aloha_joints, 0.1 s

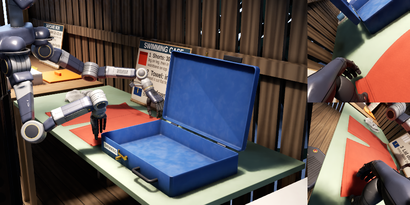R joints 47 30 -56 93 67 -103 -75, 395 -130 53, -1 4 -100, -20 98 4, 49, tips 15 15 124, 21 79 126, 4 79 125, -12 80 122, -28 82 109. L joints 27 62 -58 39 77 -59 -50, 671 206 37, 0 0 -100, -68 73 0, 49, tips 15 -15 124, 21 -79 125, 4 -79 125, -12 -80 122, -27 -82 109. Torso joints 604. Base. Camera 673 -1879 716, 0 96 -28, 100 0 -1
[0.470, 1.085, -1.020, 0.678, 1.340, -1.037, -0.875, 0.51, 0.015, -0.015, 0.124, 0.021, -0.079, 0.125, 0.004, -0.079, 0.125, -0.012, -0.080, 0.122, -0.027, -0.082, 0.109, 0.818, 0.530, -0.980, 1.631, 1.166, -1.795, -1.312, 0.51, 0.015, 0.015, 0.124, 0.021, 0.079, 0.126, 0.004, 0.079, 0.125, -0.012, 0.080, 0.122, -0.028, 0.082, 0.109, 0.604, 0.000, 0.000, 0.000]

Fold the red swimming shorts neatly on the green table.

[0.458, 1.073, -1.014, 0.651, 1.341, -1.017, -0.900, 0.52, 0.015, -0.014, 0.124, 0.021, -0.079, 0.125, 0.004, -0.079, 0.125, -0.012, -0.080, 0.122, -0.027, -0.082, 0.110, 0.841, 0.486, -0.999, 1.572, 1.136, -1.760, -1.403, 0.51, 0.015, 0.015, 0.124, 0.021, 0.079, 0.126, 0.004, 0.079, 0.125, -0.012, 0.080, 0.122, -0.027, 0.082, 0.110, 0.604, 0.000, 0.000, 0.000]
